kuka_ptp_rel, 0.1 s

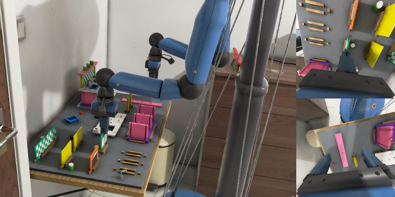R joints 10 -17 119 0 -102 -10, 327 -259 916, 0 0 -100, 0 100 0, 94. L joints 0 0 95 0 -95 -89, 435 216 868, 0 0 -100, 100 2 0, 3. Torso joints 801. Base. Camera 76 1354 1536, 15 -90 -40, -98 -20 7

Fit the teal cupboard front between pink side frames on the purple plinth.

L: PTP_REL {A1 -1.14, A2 -0.79, A3 3.77, A4 0.00, A5 -2.98, A6 1.15}
L: GRIP(0.1)
